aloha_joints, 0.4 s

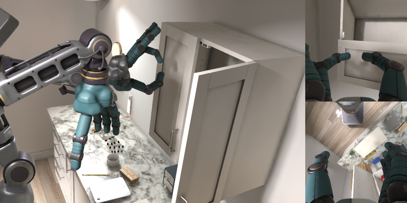R joints -48 21 4 60 -15 114 -42, 444 88 715, 0 0 -100, 0 100 0, 202, tips 0 -119 232, 37 116 235, 0 116 235, -37 116 235. L joints 37 -36 25 123 23 -19 -29, 577 449 905, 89 41 20, 18 8 -98, 38, tips 0 34 207, 37 -164 206, 0 -31 211, -37 -164 207. Torso joints 159. Camera 822 -702 1311, -21 88 -43, 96 28 10
[0.643, -0.634, 0.428, 2.147, 0.401, -0.330, -0.498, 0.19, 0.000, 0.034, 0.207, 0.037, -0.164, 0.206, 0.000, -0.031, 0.211, -0.037, -0.164, 0.207, -0.838, 0.373, 0.068, 1.055, -0.262, 1.982, -0.740, 1.00, 0.000, -0.119, 0.232, 0.037, 0.116, 0.235, 0.000, 0.116, 0.235, -0.037, 0.116, 0.235, 0.159]

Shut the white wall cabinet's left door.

done
